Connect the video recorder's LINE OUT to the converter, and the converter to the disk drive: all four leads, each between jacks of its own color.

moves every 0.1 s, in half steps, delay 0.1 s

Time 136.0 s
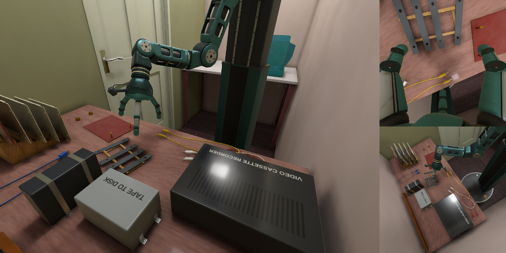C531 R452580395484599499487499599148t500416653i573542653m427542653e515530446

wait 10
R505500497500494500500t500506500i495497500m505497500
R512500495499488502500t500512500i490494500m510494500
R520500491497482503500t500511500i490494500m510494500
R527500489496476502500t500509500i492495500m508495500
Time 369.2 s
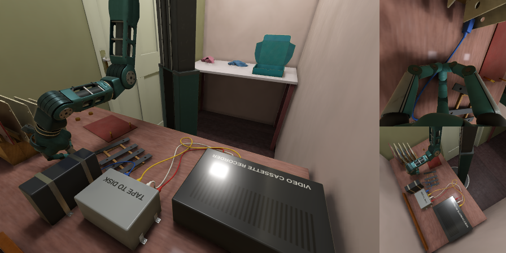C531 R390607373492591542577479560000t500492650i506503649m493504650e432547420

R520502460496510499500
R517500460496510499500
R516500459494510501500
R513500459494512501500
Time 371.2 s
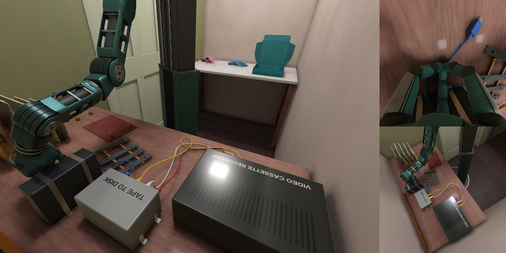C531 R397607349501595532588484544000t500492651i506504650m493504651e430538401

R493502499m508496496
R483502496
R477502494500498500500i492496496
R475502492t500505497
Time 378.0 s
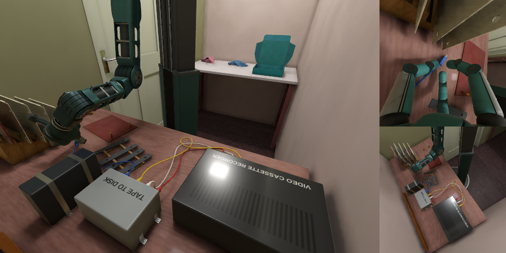C531 R386598388465572560570478568020t500481653i516509652m485509652e437549429

R491514524
R489518530t500499500
R490518528
R493518518
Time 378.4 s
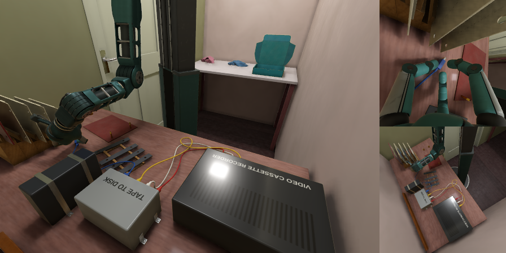C531 R384602394466572560570477568023t500480653i517510652m483510652e438550434

R496516507
hold
hold
R500500500
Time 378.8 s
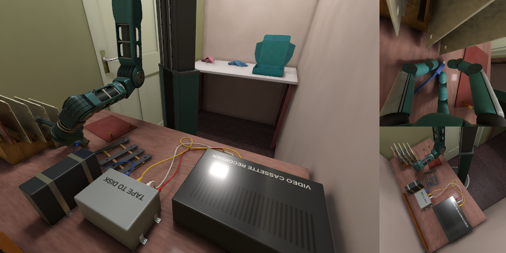C531 R383604395465572560570478568023t500480653i517510652m483510652e438550434

Rt500505500i496498500m504498500
hold
Ri496498500
Rt500503498i496498498m504498498
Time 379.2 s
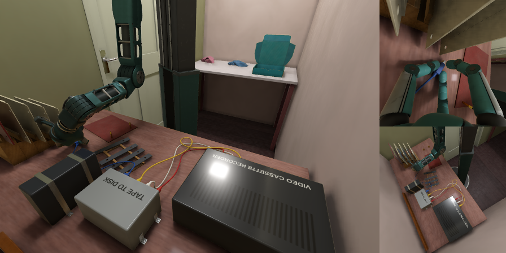C531 R383604395465572560570478568016t500485653i514508652m486508652e438550434

Rt500506497i492496496m508495496
Rt500507497i493496496
R500500497500502500500i494497497m508495496
R502500491498506499500
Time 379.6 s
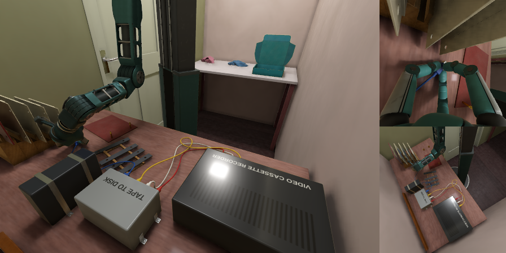C531 R383604395466572560570478567007t500487652i507504648m487507652e438550434

R505500481495508496500i499499500
R509500474494512492500t500504498i501501501m506496497
R511498468492516491500t500503498i502501501m506497497
R511500465489518491500t500503499i503502501m505497498
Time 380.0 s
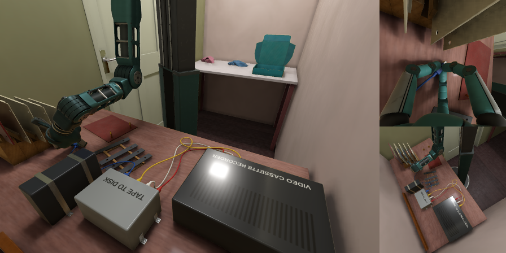C531 R385604389476577559576477561008t500486652i507504649m487507652e436549428

R510500466488518493500t500503499m504498498
R508500468486518491500
R510500469486520491500m505497498
R509500471486520491500
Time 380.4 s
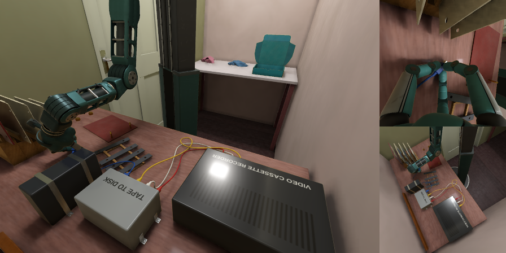C531 R388604381489584553583478551009t500486652i509505649m487508652e433547422

R507500472485518490500
R508500475485518490500
R506500477486516491500
R504502483489512494500
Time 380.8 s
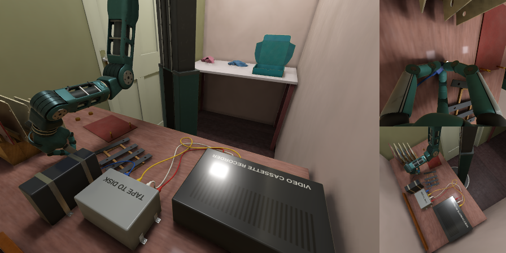C531 R390604376501589546587477544010t500486652i509505649m487508652e430546418

R505502488493508496500
R504502493497506497500
hold
R501502498498500499500
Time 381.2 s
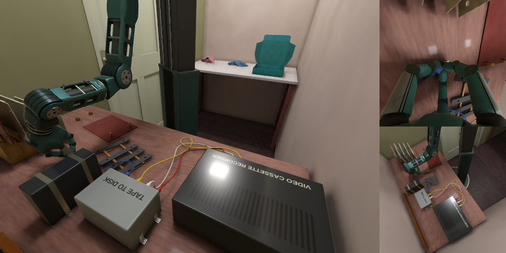C531 R390604375505590543589476540010t500486652i509505649m487508652e430545417

hold
hold
hold
hold
hold
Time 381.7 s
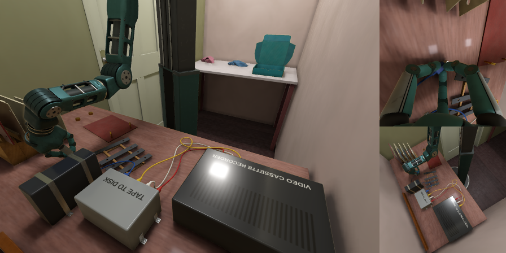C531 R390604374505590542588476540010t500486652i509505649m487508652e430545417

hold
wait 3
R504502501500500516500
R510502503499500533500
R516502503498500543500
